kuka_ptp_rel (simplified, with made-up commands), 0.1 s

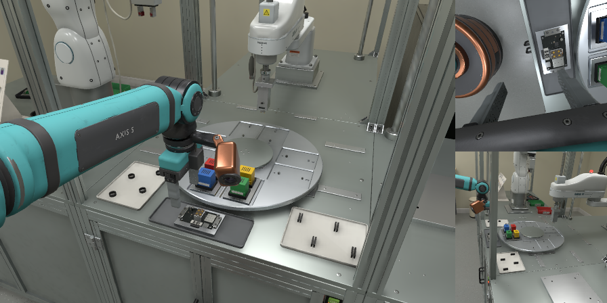R joints 23 -6 106 0 79 88, 552 -209 158, 1 0 -100, 93 -37 1, 77. Base. Camera -47 -308 647, 84 0 -54, 0 -100 0

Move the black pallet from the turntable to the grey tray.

PTP_REL {A1 -0.05, A2 0.05, A3 -0.07, A4 -0.11, A5 0.20, A6 0.09}
GRIP(108.2)
